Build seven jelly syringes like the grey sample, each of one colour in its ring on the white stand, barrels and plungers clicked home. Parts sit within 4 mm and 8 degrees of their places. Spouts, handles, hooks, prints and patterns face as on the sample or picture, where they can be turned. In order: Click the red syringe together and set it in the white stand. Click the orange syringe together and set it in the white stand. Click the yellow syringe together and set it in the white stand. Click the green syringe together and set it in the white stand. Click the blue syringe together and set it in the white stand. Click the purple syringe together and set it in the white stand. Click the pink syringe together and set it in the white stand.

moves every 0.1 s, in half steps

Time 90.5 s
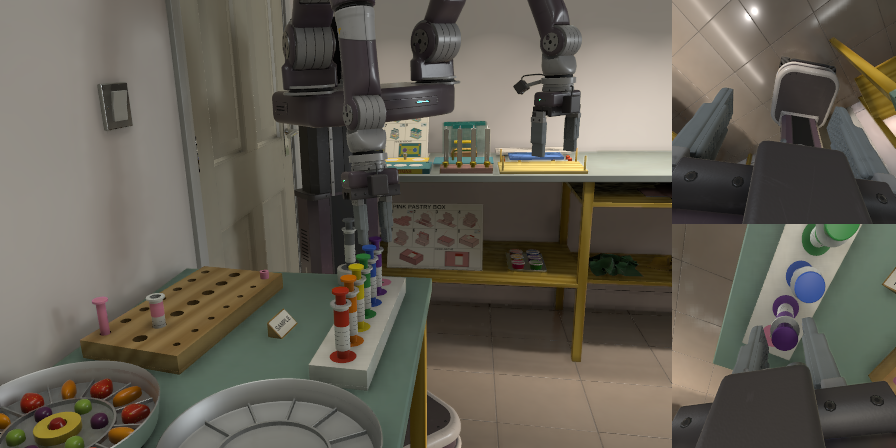C516 R511576498505599485405500468035e500453527 L612550559499600501414500448094e591434592

R494468501
R471468498500508500500
R442478496500518500500
R413488488500526500500
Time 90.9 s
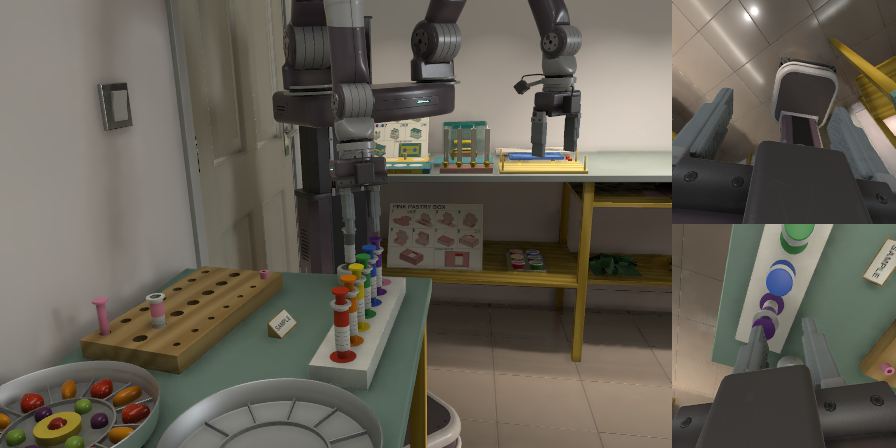C516 R503570497504599484403500477035e496448528 L612550559499600501414500448094e591434592

R400498481500530500500
R393504478500532500500
R390506475498534500500
R390506473498532500500
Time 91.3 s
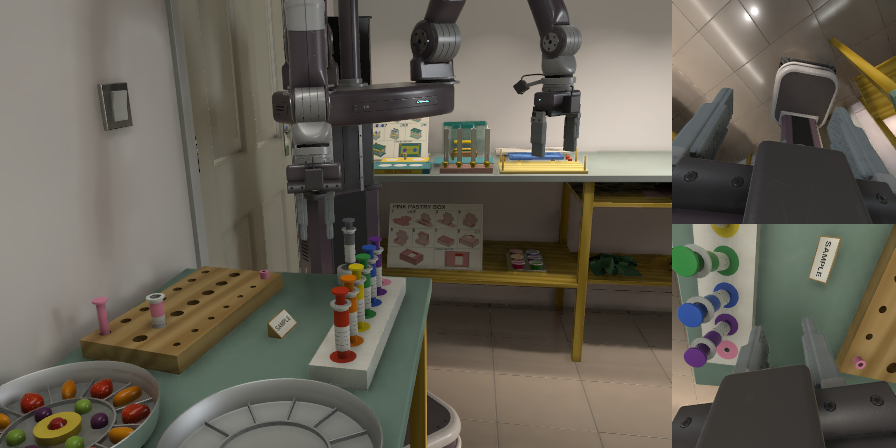C516 R482572492500599483400500499035e482449525 L612550559499600501414500448094e592434592

R390506473498532500500
R390506473498530500500
R389506471496528501500
R389508471497526503500
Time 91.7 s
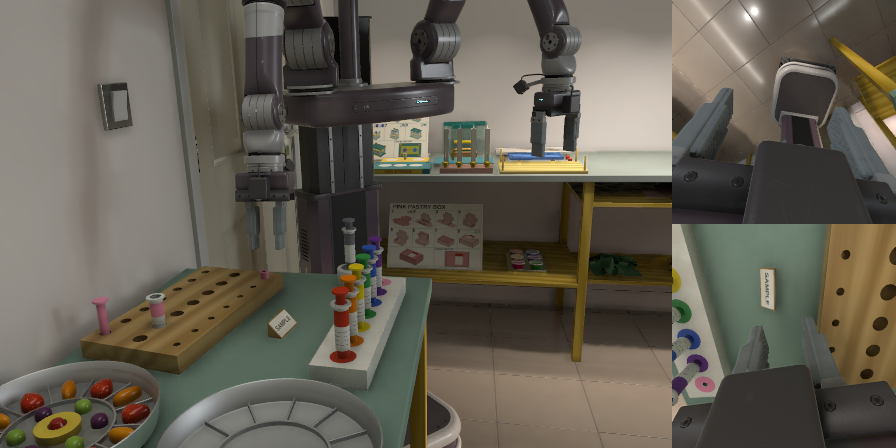C516 R460573485497598482402501520035e468453524 L612550559499600501414500448094e592434592

R390508473498526502500
R392508473498524502500
R394510472497524503500
R393510470497522503500
